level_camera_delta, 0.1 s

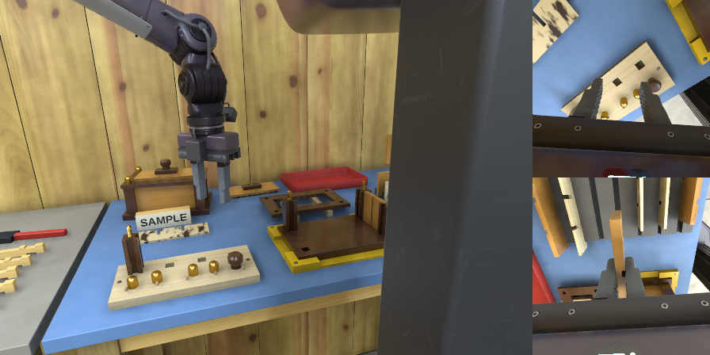R 370 158 780, 0 100 1, 26 1 -97, 9. L -112 216 609, 0 100 0, 87 0 -49, 46. Base. Camera 351, -1 29 96, 100 4 0

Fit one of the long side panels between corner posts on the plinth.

R446479483499500500491 L444501474500467500500 B500500500
